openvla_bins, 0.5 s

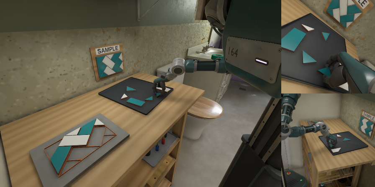R 117 -1 826, 1 88 48, -70 -34 63, 22, tips 15 29 124, 24 66 125, 6 66 125, -10 40 63, -21 39 57. Base. Camera 424, -1 -87 -49

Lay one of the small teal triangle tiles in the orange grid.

121 111 106 128 128 128 19 128 128 128 128 128 128 128 128 128 128 128 125 128 128 126 128 128 128
